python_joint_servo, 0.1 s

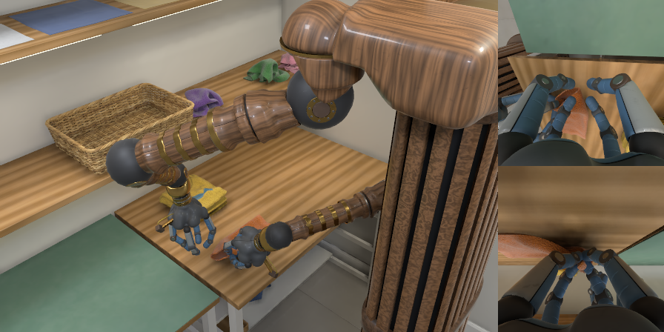R joints -68 -3 6 85 -43 -64 30, 484 124 45, 71 0 -71, 50 71 50, 2, tips 0 -7 178, 12 2 179, -2 15 178, -21 2 173. L joints 39 69 -126 83 82 -56 -85, 579 206 81, -17 -7 -98, 69 70 -17, 38, tips 0 29 179, 29 0 178, 0 -28 179, -28 0 178. Torso joints 581. Base. Camera -407 936 1196, 59 -59 -55, -72 -69 -3
right.servo_j([-1.179, -0.060, 0.106, 1.479, -0.759, -1.116, 0.531])
right.gripper.move(0.002)
right.move_thumb(0.000, -0.007, 0.178)
right.move_index(0.012, 0.002, 0.179)
right.move_middle(-0.002, 0.015, 0.178)
right.move_ring(-0.021, 0.002, 0.173)
left.servo_j([0.689, 1.210, -2.206, 1.453, 1.425, -0.984, -1.479])
left.gripper.move(0.038)
left.move_thumb(0.000, 0.029, 0.179)
left.move_index(0.029, 0.000, 0.178)
left.move_middle(0.000, -0.028, 0.179)
left.move_ring(-0.028, 0.000, 0.178)
torso.move(0.581)
base.move(0.000, 0.000, 0.000)

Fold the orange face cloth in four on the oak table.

right.servo_j([-1.179, -0.060, 0.105, 1.481, -0.760, -1.117, 0.531])
right.gripper.move(0.000)
right.move_thumb(0.000, 0.024, 0.155)
right.move_index(-0.032, 0.000, 0.142)
right.move_middle(0.000, -0.027, 0.144)
right.move_ring(0.007, 0.000, 0.153)
left.servo_j([0.602, 1.187, -2.191, 1.389, 1.453, -1.025, -1.455])
left.move_index(0.029, 0.000, 0.179)
left.move_ring(-0.028, 0.000, 0.179)
torso.move(0.580)
